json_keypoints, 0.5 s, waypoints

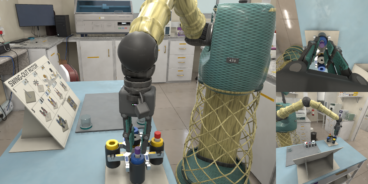R 984 -185 161, 0 0 -100, 28 -96 0, 24. Camera 1387 5 475, -84 -40 -37, -43 90 1
{"arm": {"points": [983.9, -184.7, 280.8, 977.6, -163.8, 160.7, 989.8, -206.1, 160.8]}}

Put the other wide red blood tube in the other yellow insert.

{"arm": {"points": [898.7, -238.9, 308.8, 890.7, -211.8, 188.8, 906.4, -266.6, 188.9]}}
